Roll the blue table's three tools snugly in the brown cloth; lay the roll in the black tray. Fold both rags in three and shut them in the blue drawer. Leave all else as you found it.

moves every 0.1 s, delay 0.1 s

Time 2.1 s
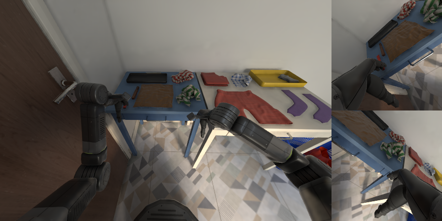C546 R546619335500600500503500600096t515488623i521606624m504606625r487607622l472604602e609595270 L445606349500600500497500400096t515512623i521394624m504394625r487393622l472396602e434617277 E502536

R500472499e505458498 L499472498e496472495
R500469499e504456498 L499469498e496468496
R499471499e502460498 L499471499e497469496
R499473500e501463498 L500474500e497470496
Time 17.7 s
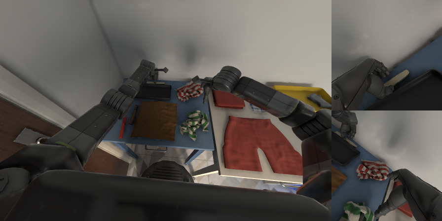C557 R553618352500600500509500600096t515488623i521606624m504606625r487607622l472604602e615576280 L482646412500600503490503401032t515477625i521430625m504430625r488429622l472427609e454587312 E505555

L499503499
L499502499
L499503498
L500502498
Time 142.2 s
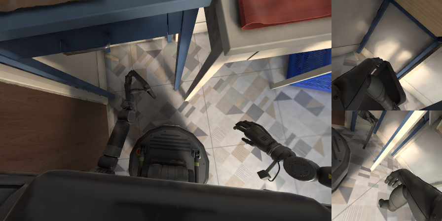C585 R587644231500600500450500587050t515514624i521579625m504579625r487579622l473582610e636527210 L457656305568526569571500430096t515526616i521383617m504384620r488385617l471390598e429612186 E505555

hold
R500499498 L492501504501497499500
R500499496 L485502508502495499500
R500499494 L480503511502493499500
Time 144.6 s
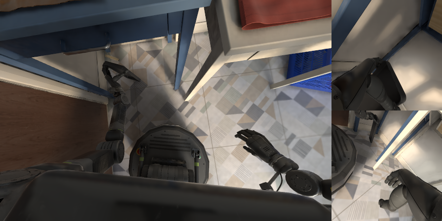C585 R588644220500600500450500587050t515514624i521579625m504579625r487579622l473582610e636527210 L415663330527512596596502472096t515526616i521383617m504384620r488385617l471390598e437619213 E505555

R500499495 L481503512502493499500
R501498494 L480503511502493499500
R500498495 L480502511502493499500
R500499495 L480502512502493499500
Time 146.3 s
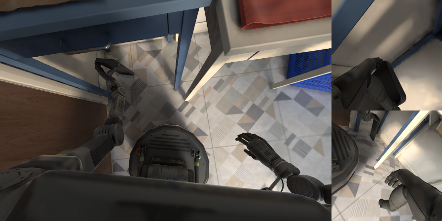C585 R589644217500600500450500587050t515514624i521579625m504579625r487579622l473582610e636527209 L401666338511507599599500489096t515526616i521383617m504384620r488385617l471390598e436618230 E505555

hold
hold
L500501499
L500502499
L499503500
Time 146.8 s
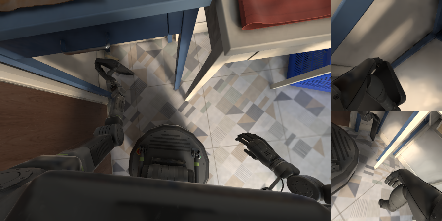C585 R589644217500600500450500587050t515514624i521579625m504579625r487579622l473582610e636528209 L401666338511507599599500489096t515526616i521383617m504384620r488385617l471390598e436618230 E505555

L499502501
L500502500
L500502499
L500503499
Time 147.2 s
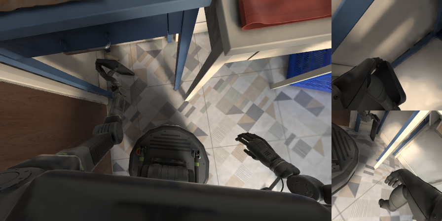C585 R589644217500600500450500587050t515514624i521579625m504579625r487579622l473582610e636528209 L401668338511507599599500489096t515526616i521383617m504384620r488385617l471390598e435617232 E505555

L499503500
L499502500
L500499500
hold
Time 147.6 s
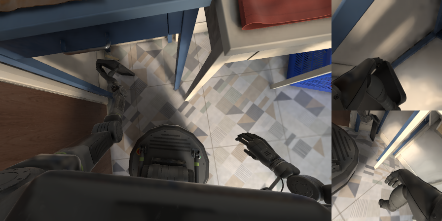C585 R589644217500600500450500587050t515514624i521579625m504579625r487579622l473582610e636528209 L401669338511507599599500489096t516526616i522383617m505385620r488385617l471390598e434617234 E505555

L500499499
hold
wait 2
R500498500500499500500
R500495499502494502500 L500496500
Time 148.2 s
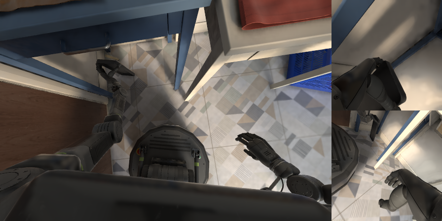C585 R589644217500600500450500587050t515514624i521579625m504579625r487579622l473582610e636528209 L401669338511507599599500489096t516526616i522383617m505385620r488385617l471390598e435617233 E505555

R500491499504488503500 L500494500
R500489498504484504500 L500492500
R500489499504483504500 L499492500
R501489499504483505500 L500493499
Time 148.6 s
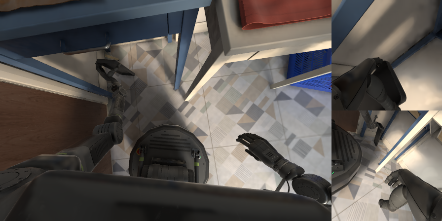C585 R589641217496600504439495579050t515514624i521579625m504579625r487579622l473582610e636525211 L401667338511507599599500489096t516526616i522383617m504385620r488385617l471390598e435617232 E505555

R501489499504483505500 L500493499t495482506i498522507r502512504
R501489499504483505500 L500493500
R500489499504484504500 L499493500
R500489499505484505500 L500492500
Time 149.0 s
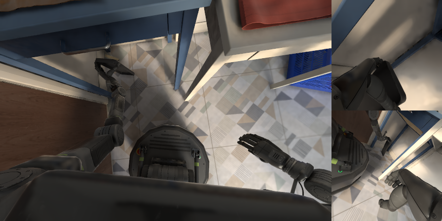C585 R589638217490599507425488565050t515514624i521579625m504579625r487579622l473582610e635521215 L401666338511507599599500489096t516526616i521383617m504385620r488385617l471390598e436618229 E505555

R500490499504485504500 L500493499
R500493499503490503500
R500496500501495501500
hold
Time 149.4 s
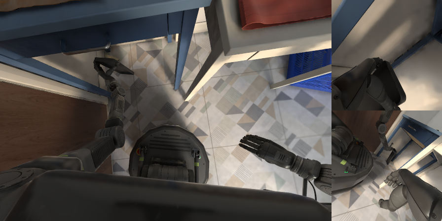C585 R589634216482598510413480546050t515514624i521579625m504579625r487579622l473582610e634519219 L401663338511507599599500489096t515526616i521383617m504384620r488385617l471390598e437618228 E505555

R499499500500500500500
hold
hold
B501501500
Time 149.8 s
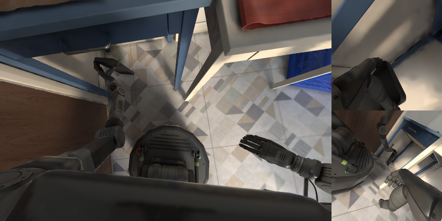C585 R589634216481598509413479545050t515514624i521579625m504579625r487579622l473582610e634519220 L401663338511507599599500489096t515526616i521383617m504384620r488385617l471390598e437618228 E505555

B503502500
B505504500
B506505500
B507506500
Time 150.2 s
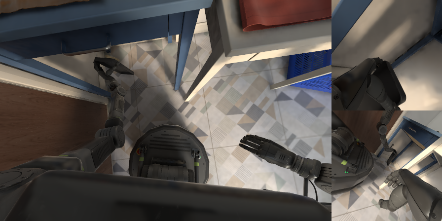C585 R589634217481598509413479545050t515514624i521579625m504579625r487579622l473582610e634519220 L401663338511507599599500489096t515526616i521383617m504384620r488385617l471390598e437618228 E505555

B509506500
B510507500
B511508500
B512510500
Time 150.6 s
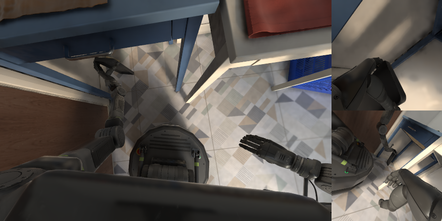C585 R589634217481598509413479545050t515514624i521579625m504579625r487579622l473582610e634519220 L401663338511507599599500489096t515526616i521383617m504384620r488385617l471390598e437618228 E505555

B513510500
Lt495482506i500522507m502513503r501512504 B513510500
B513510501
B514511500
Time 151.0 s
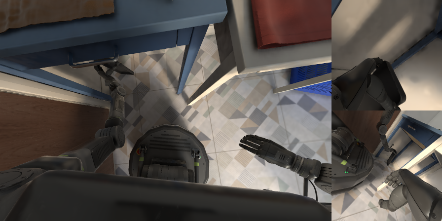C585 R589634216481598509413479545050t515514624i521579625m504579625r487579622l473582610e634519219 L401663338511507599599500489096t515526616i521383617m504384620r488385617l471390598e437618228 E505555

B514510500
B514510500
B513510501
B512510500
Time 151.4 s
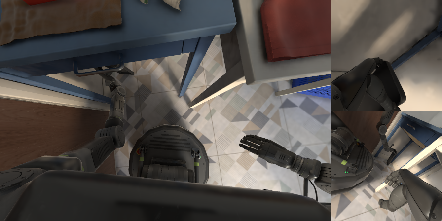C585 R589634216481598509413479545050t515514624i521579625m504579625r487579622l473582610e634519219 L401663338511507599599500489096t515526616i522383617m505384620r488385617l471390598e437618228 E505555

B511509500
B511508500
B510507500
B509506500
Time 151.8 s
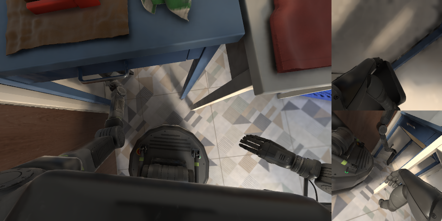C585 R589634217481598510413479545050t515514624i521579625m504579625r487579622l473582610e634519220 L401663338511507599599500489096t515526616i522383617m505384620r488385617l471390598e437618228 E505555

B507505500
B506505500
B504504500
hold
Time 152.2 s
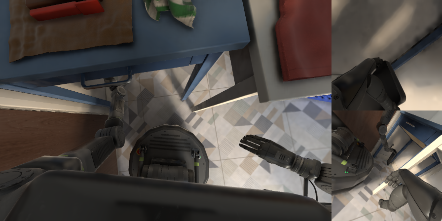C585 R589634216481598509413479545050t515514624i521579625m504579625r487579622l473582610e634519219 L401663338511507599599500489096t515526616i522383617m505384620r488385617l471390598e437618228 E505555

Lt497483506m500514502
B501501500
B503502500
B504504500
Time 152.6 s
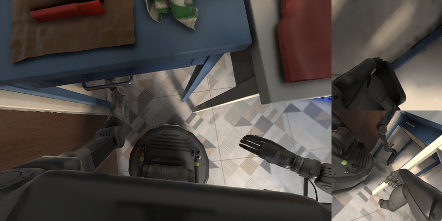C585 R589634217481598510413479545050t515514624i521579625m504579625r487579622l473582610e634519220 L401663338511507599599500489096t515526616i522383617m505384620r488385617l471390598e437618228 E505555

B506505500
B507507500
B509508500
B509510500
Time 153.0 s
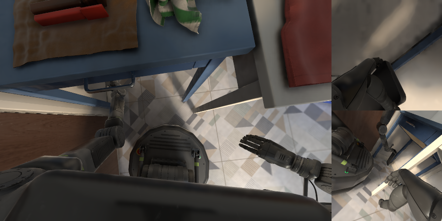C585 R589634217481598510413479545050t515514624i521579625m504579625r487579622l473582610e634519220 L401663338511507599599500489096t515526616i521383617m504384620r488385617l471390598e436618228 E505555

B510510500
B511511500
B512511500
B512512500
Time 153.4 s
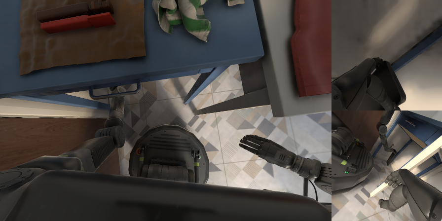C585 R589634217481598510413479545050t515514624i521579625m504579625r487579622l473582610e634519220 L401663338511507599599500489096t515526616i521383617m504384620r488385617l471390598e437618228 E505555

B512512500
B512512500
B511511500
B511510500
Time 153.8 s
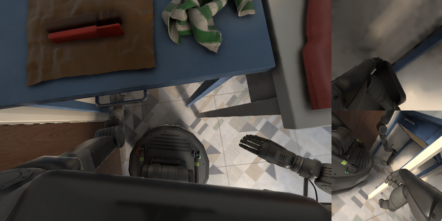C585 R589634217481598509413479545050t515514624i521579625m504579625r487579622l473582610e634519220 L401663338511507599599500489096t515526616i521383617m504384620r488385617l471390598e437618228 E505555

B510509500
B508508500
B506506500
B505505500
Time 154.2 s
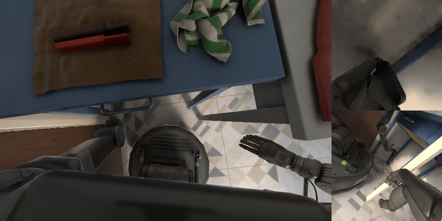C585 R589634216481598509413479545050t515514624i521579625m504579625r487579622l473582610e634519219 L401663338511507599599500489096t515526616i521383617m504384620r488385617l471390598e437618227 E505555

B504504500
hold
hold
hold
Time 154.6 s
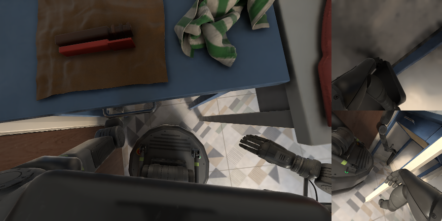C585 R589634216481598509413479545050t515514624i521579625m504579625r487579622l473582610e634519219 L401663338511507599599500489096t515526616i521383617m504384620r488385617l471390598e437618227 E505555

hold
L499500501
L499500503
L499500504
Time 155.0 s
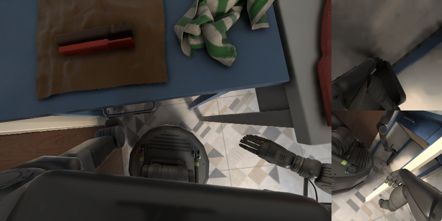C585 R589634217481598509413479545050t515514624i521579625m504579625r487579622l473582610e634519220 L401663338511507599599500489096t515526616i521383617m504384620r488385617l471390598e437618228 E505555

L499500504
L499500503
L499499504
L499500504
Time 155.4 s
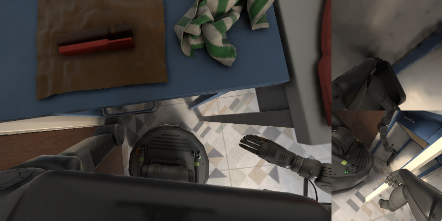C585 R589634217481598509413479545050t515514624i521579625m504579625r487579622l473582610e634519220 L400664340511507599599500489096t515526616i521383617m504384620r488385617l471390598e436617230 E505555

L499500504
L499500504
L499500503
hold
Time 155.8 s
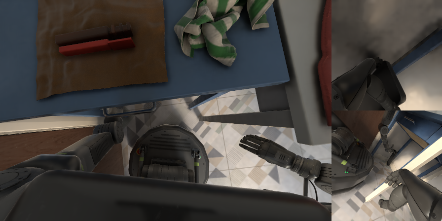C585 R589634217481598509413479545050t515514624i521579625m504579625r487579622l473582610e634519220 L400664341511507599599500489096t515526616i521383617m504384620r488385617l471390598e435617233 E505555

hold
L500498500
hold
hold
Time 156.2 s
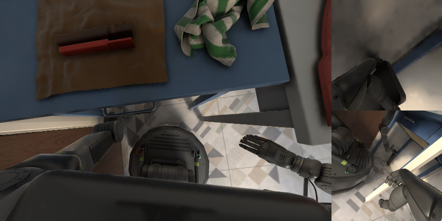C585 R589634216481598509413479545050t515514624i521579625m504579625r487579622l473582610e634519219 L400664342511507599599500489096t515526616i521383617m504384620r488385617l471390598e435617233 E505555

hold
L500501500
L500502500
L499502499
L499501499
